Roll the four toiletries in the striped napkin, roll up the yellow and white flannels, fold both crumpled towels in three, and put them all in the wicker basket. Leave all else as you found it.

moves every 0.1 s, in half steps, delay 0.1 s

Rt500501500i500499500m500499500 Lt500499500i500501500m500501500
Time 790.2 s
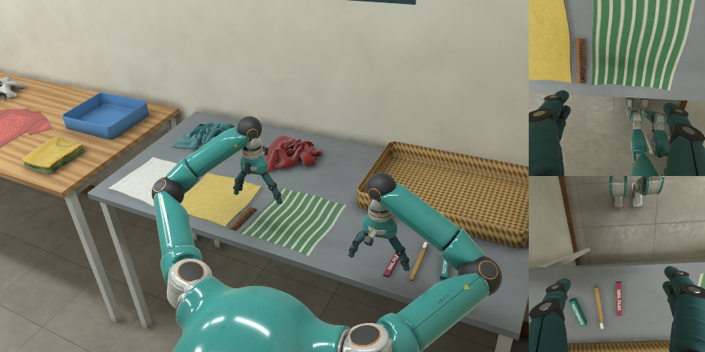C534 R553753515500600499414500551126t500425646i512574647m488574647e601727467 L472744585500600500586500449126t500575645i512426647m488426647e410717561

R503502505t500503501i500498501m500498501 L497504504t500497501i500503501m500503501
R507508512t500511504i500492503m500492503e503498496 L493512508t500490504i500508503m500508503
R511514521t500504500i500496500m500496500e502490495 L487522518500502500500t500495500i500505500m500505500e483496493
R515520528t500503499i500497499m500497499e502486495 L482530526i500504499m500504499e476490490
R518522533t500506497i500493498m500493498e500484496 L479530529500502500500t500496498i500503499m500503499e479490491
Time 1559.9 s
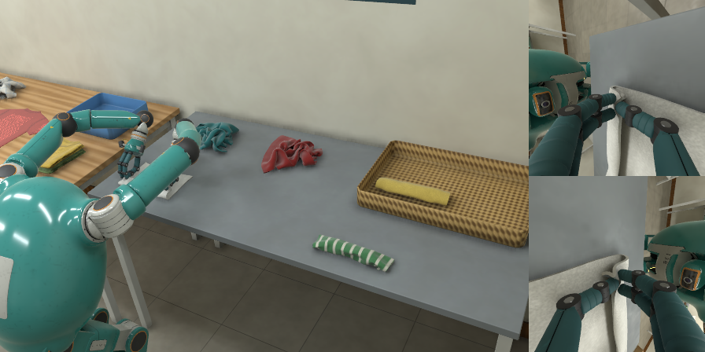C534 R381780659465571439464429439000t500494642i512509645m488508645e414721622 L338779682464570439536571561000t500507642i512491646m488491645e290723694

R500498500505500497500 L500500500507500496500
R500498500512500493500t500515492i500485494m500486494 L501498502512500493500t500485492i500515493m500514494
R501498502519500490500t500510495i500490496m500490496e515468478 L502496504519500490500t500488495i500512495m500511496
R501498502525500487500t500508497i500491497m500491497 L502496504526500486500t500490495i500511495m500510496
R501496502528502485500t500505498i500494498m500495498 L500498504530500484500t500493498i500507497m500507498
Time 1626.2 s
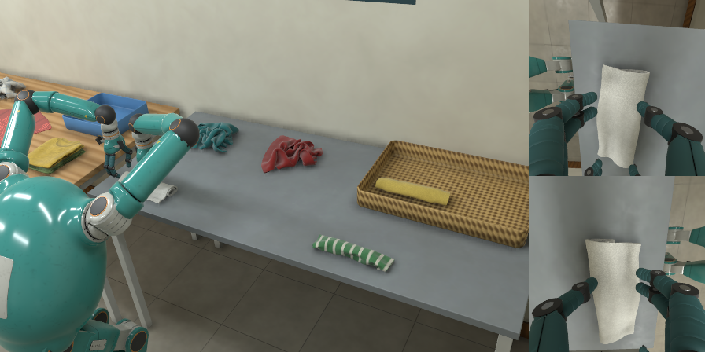C534 R372769658500600500450500414057t500462646i512536647m488536647e421693603 L340766675500600500550500586058t500538645i512463647m488463647e267695689

R507502526t500497500i500503500m500503500 L525512521i500496500m500496500
R504500520t500494500i500506500m500506500 L520512516t500505500i500495500m500495500
R503500514 L513508511
Rt500497500 L507504508
R501500502
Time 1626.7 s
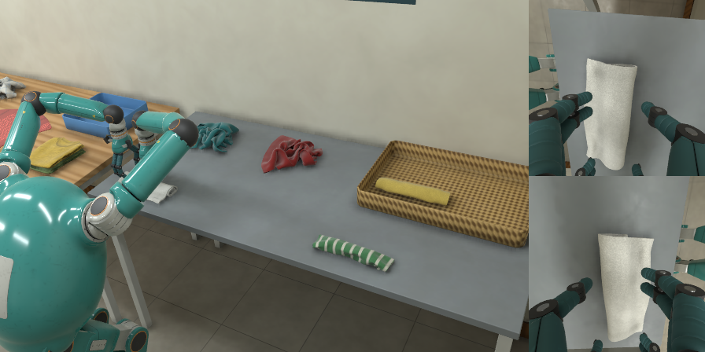C534 R373770663500600500450500414069t500456646i512542647m488542647e420695605 L344769679500600500550500586069t500544645i512457647m488457647e271697690

hold
hold
R500506500 L500504500
R500512500 L500510500
R500518500498500501500 L500518500498500501500
R500522500 L500522500
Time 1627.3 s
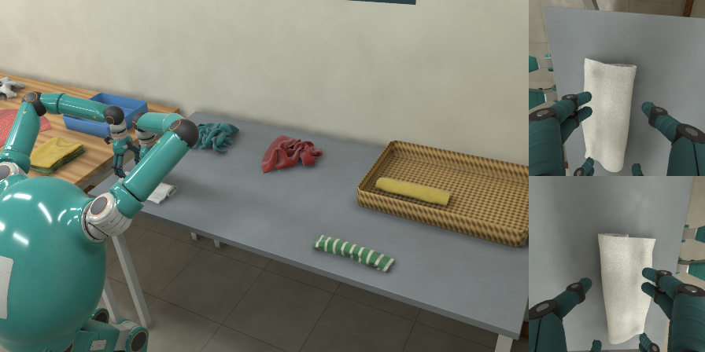C534 R373772663500600500450500414069t500456646i512543647m488543647e420696606 L344771679500600500550500586069t500544645i512457647m488457646e272698691

R501524502498500501500 L500524500498500501500
R500524500e496508509 L502524499
R500524500498500501500e496508509 L502524499498500501500
R500524500498500501500t500501500i500499500e498508508 L500524500t500499500i500501500m500501500
R501524502498500501500m500499500 L500524500498500501500
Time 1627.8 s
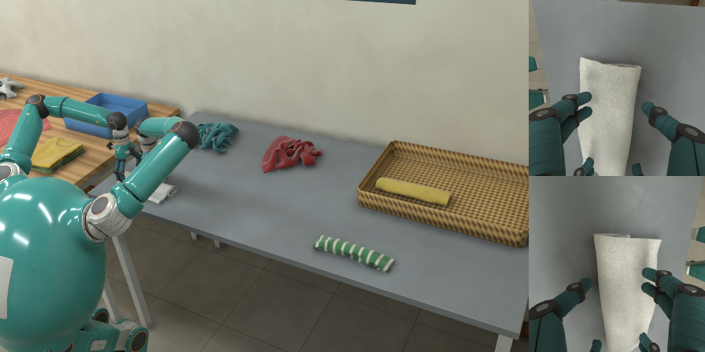C534 R373778663499600498450498414069t500456646i512543647m488543647e420699608 L345778679499600499550502586069t500544645i512457647m488457646e273702692

R500524500498500501500 L500524500
R500520500 L500520500497500499500
R500514500 L500514500
hold
hold
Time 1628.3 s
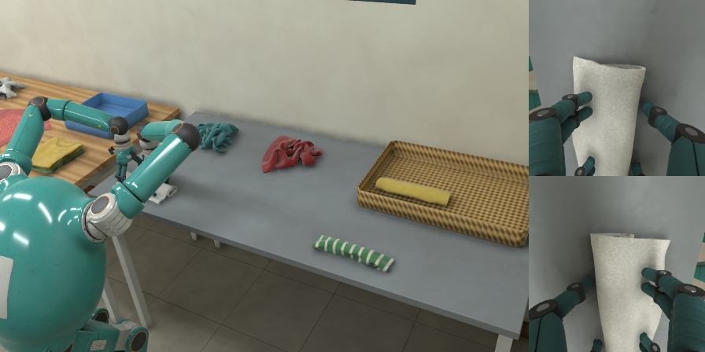C534 R373783663498600497450497414068t500457646i512542647m488542647e420701609 L345782679499600497550503586068t500543645i512458647m488458647e274704693

R500500500
hold
Rt500503500i500497500m500497500 Lt500497500i500503500m500503500
Rm500498500 Lt500496500
Rm500497500 Lt500498500
Rt500503500i500498500 Lt500497500i500502500m500503500
Rt500503500i500497500m500497500 Lt500496500i500504500m500504500
Ri500498500 Lt500497500i500502500m500502500
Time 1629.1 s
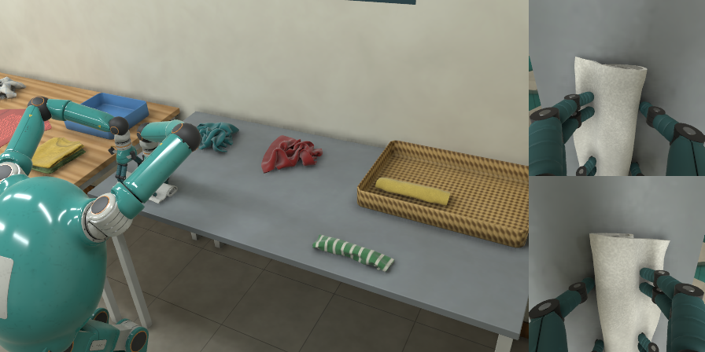C534 R373783663498600497450497414061t500461646i512539647m488539647e420701609 L345782679499600497550503586060t500539645i512461647m488462647e274704693

Rt500506499i500495499m500495499 Lt500494499i500505499m500505499
Rt500510499i500492499m500492499 Lt500490499i500508499m500508499
Rt500510499i500492499
Rt500509499i500492499m500493499 Lt500492499i500507500m500507500
Rt500508499i500492499m500493499 Lt500493499i500507500m500507500
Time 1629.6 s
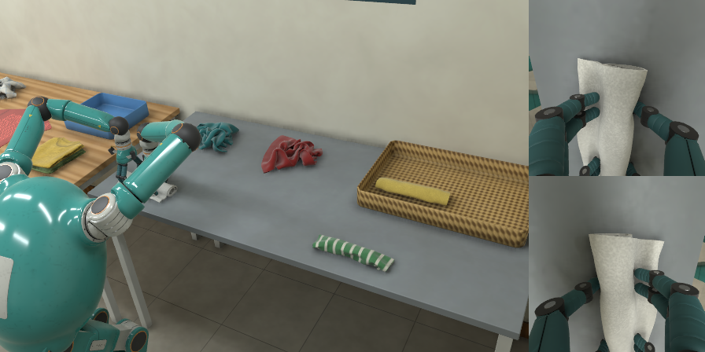C534 R373783663498600497450497414042t500472645i512530646m488531646e420701609 L345782679499600497550503586041t500528644i512470646m488470646e274704693

Rt500507499i500493500m500493499 Lt500493499i500507499m500507499
Rt500506499i500494500m500493499 Lt500494499i500506499m500506499
Rt500505499i500494500m500494500 Lt500494499i500506499m500506499
Rt500505499i500495499m500494499 Li500505500
Ri500495500m500495500 Lt500496500i500505500m500504500
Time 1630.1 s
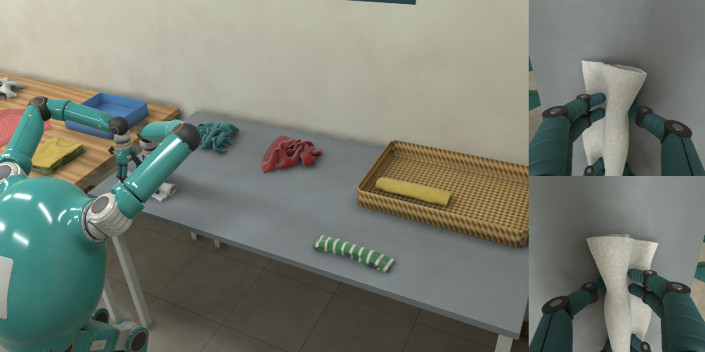C534 R373783663498600497450497414025t500480643i512522645m488522645e420701609 L345782679499600497550503586024t500520643i512478645m488478645e274704693

Rt500504500i500496500m500496500 Lt500496500i500504500m500504500
Rt500504500i500496500m500496500 Lt500496500i500504500m500504500
Rt500504500i500496500m500496500 Li500504500m500504500
Rt500504499i500495499m500496499 Lt500496499i500504499m500505499
Rt500504499i500495499m500496499 Lt500495499i500504499
Rt500504499i500495499m500496499 Li500504499m500504499
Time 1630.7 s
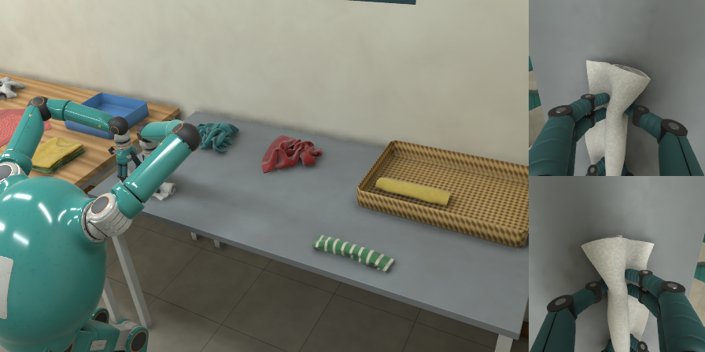C534 R373783663498600497450497414015t500485643i512517645m488517645e420701609 L345782679499600497550503586016t500516643i512483645m488483645e274704693

hold
Rm500496499 Lt500496499i500504499m500504499
Rt500504499i500496499 Lm500504500
hold
Lt500496499
Rt500504499m500497500 Li500504499m500504499
hold
Ri500496499m500496499 Lt500496499
Rt500505499m500496499 Lm500504499
hold
Ri500496499m500496499
Rt500505498i500495499 Lm500504499
hold
Rm500495499
hold
Rt500505498 Lt500495499
R500496500 L498498501
R500490500t500506498i500495499 L498492501501500502500i500504500
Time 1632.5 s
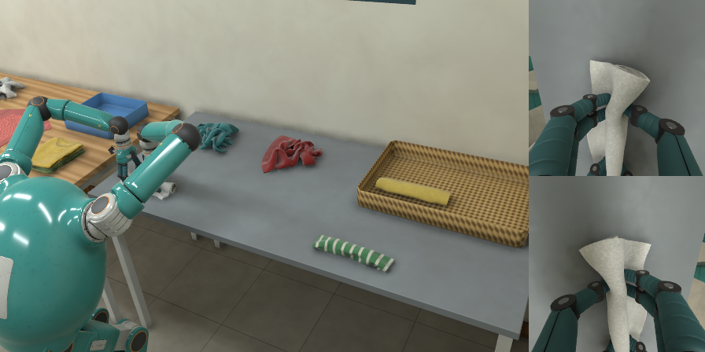C534 R373783663498600497450497414010t500486644i512514646m488514646e420701609 L345781679499600497550503586012t500514644i512485645m488485646e273704692

R501482502501500497500 L501484502503500501500m500505499
R501474502503502496500 L501478502t500496499i500505499
R501470502 L502472504502500499500m500505499
R503468505502500499500m500495499 L503468505502500499500t500495499i500505499
R507460512t500506498e495480491 L507460510
